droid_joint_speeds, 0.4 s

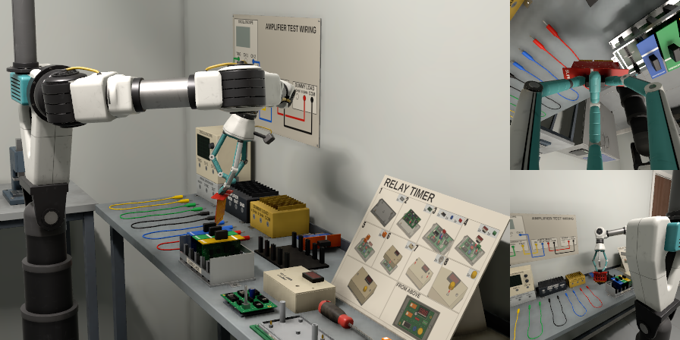R joints 97 40 -102 95 -66 81 29, 451 -63 179, -26 22 -94, -91 -39 16, 40, tips 0 -24 201, 20 13 200, 27 -16 165. Torso joints 423. Base. Camera -434 -2036 676, 44 87 -21, 89 -45 0

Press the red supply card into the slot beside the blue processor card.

[0.07, -0.20, -0.01, -0.02, -0.08, 0.35, -1.08, 0.80, 0.000, 0.000, 0.000, 0.000, 0.000, 0.000, 0.000, 0.000, 0.000, -0.008, 0.000, 0.000, 0.000]
